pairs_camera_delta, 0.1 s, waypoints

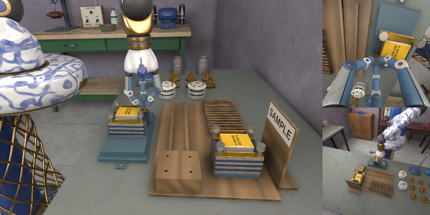R -49 -19 595, 4 88 48, -92 -16 36, 12, tips 0 -13 146, 12 7 147, -13 8 146. Base. Camera 355, -3 -88 -47

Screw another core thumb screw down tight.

position x=+1 y=+0 z=+1 rotation rx=+0.4 ry=+10.0 rz=+5.2 grip=+6 thumb thumb_x=+0 thumb_y=-4 thumb_z=+0 index index_x=+2 index_y=+0 index_z=+0 middle middle_x=-3 middle_y=+1 middle_z=+0 | base forward=+0 left=+0 turn_left=+0.0
